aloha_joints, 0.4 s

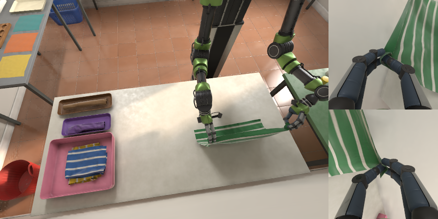R joints 14 6 100 14 -83 -14, 662 -290 240, 91 11 -41, 42 -10 90, 0, tips 0 -3 146, 12 5 147, -12 6 147. L joints 13 14 82 46 -92 -35, 660 152 240, 69 -68 -23, -53 -27 -80, 0, tips 0 4 146, 12 -4 148, -12 -4 148. Torso joints 766. Base. Camera 844 -563 1057, -44 6 -90, 16 99 -1
[0.219, 0.245, 1.425, 0.804, -1.606, -0.604, 0.00, 0.000, 0.004, 0.146, 0.012, -0.004, 0.148, -0.012, -0.004, 0.148, 0.241, 0.109, 1.737, 0.246, -1.448, -0.247, 0.00, 0.000, -0.003, 0.146, 0.012, 0.005, 0.147, -0.012, 0.006, 0.147, 0.766, 0.000, 0.000, 0.000]

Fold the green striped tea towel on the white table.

[0.190, 0.337, 1.244, 0.719, -1.517, -0.685, 0.00, 0.000, -0.014, 0.136, 0.012, 0.012, 0.140, -0.012, 0.011, 0.140, 0.211, 0.198, 1.560, 0.198, -1.392, -0.239, 0.00, 0.000, 0.016, 0.135, 0.012, -0.011, 0.139, -0.012, -0.010, 0.140, 0.766, 0.000, 0.000, 0.000]
